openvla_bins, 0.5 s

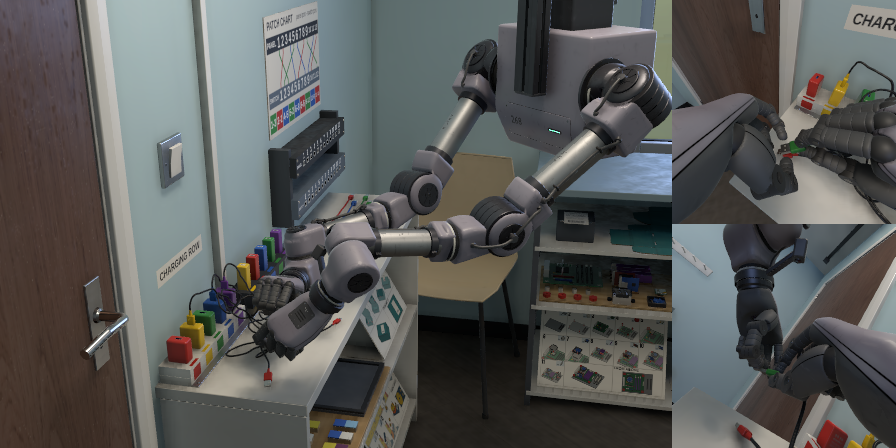R -112 192 1507, -24 79 -57, -14 -61 -78, 0, tips 21 38 125, 21 54 121, 5 34 76, -11 32 67, -26 33 61. L -99 216 1490, -18 59 79, 83 -34 45, 13, tips 15 -27 108, 23 -66 110, 5 -44 74, -11 -40 66, -27 -38 59. Base. Camera 785, -3 -94 -34

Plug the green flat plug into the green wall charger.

128 128 128 128 128 128 0 128 128 128 128 128 128 128 128 128 128 128 128 128 128 128 140 127 107 128 128 128 35 128 128 128 128 128 128 128 128 128 128 128 128 128 128 128 128 128 128
